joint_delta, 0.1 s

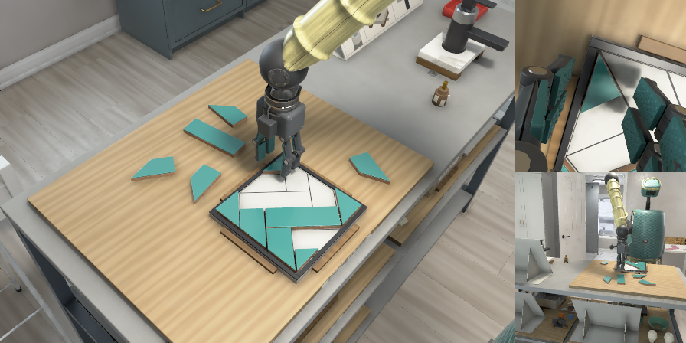R joints 142 9 15 111 -27 -37 117, 695 -156 927, 0 1 -100, -100 -4 0, 56. Torso joints 587. Base. Camera 244 398 1675, 45 -49 -74, -72 -69 2

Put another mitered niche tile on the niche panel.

R491529521467468458418500 B500500500
